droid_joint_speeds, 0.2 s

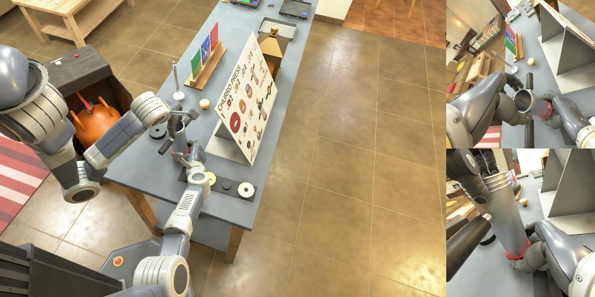R joints -39 40 -38 27 106 -24 -30, 351 341 19, -48 61 -63, 77 64 4, 60, tips 15 12 125, 23 87 128, 6 86 125, -10 43 56, -22 42 51. L joints -41 -2 52 125 -28 -100 47, 350 350 170, 2 -1 -100, -39 -92 0, 63, tips 15 -8 124, 24 -85 126, 6 -86 125, -10 -40 66, -21 -39 59. Torso joints 713. Base. Camera 309 -202 874, 19 50 -84, 95 -31 3

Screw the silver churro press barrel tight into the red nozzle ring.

[-0.01, 0.00, 0.01, -0.01, 0.01, 0.00, -0.01, 0.54, 0.000, 0.000, 0.000, 0.000, 0.000, 0.000, 0.000, 0.000, 0.000, 0.000, 0.000, 0.000, 0.000, 0.000, 0.000, -0.10, 1.11, 0.18, -0.71, -1.58, -0.64, 1.09, 0.34, 0.000, 0.000, 0.000, 0.000, 0.000, 0.000, 0.000, 0.000, 0.000, 0.000, 0.000, 0.000, 0.000, 0.000, 0.000, 0.001, 0.000, 0.000, 0.00]
